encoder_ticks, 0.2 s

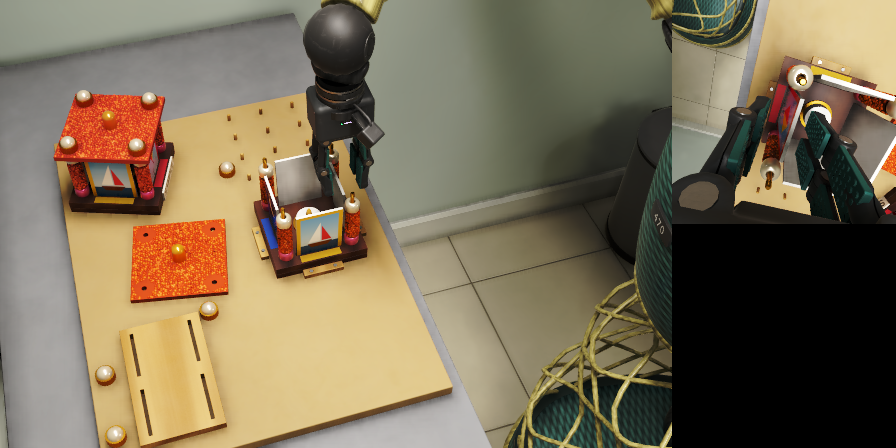R joints 137 43 39 126 -68 -61 -39, 584 -196 140, -2 2 -100, 98 18 -1, 38. Torso joints 595. Camera 691 693 1077, -7 -64 -76, -99 11 0
3608,2541,2494,3482,1276,1360,1604,38,595

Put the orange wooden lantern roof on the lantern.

3612,2537,2513,3455,1297,1338,1591,38,596
